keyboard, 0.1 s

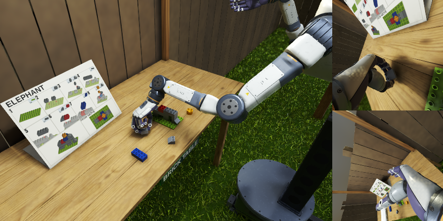R 372 253 1210, -79 -7 -61, -58 41 70, 96, tips 15 -12 123, 21 106 124, 4 106 125, -13 107 122, -28 104 102. L -102 699 751, 9 96 -28, 94 1 33, 27, tips 15 -24 124, 24 -66 125, 6 -66 125, -10 -41 65, -21 -39 59. Base. Camera 735, 0 62 79, 100 0 0

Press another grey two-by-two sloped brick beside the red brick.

L> d2 r17 w8 q4 x16 thumb -1 1 1 ring 0 0 -1 little 0 0 -2
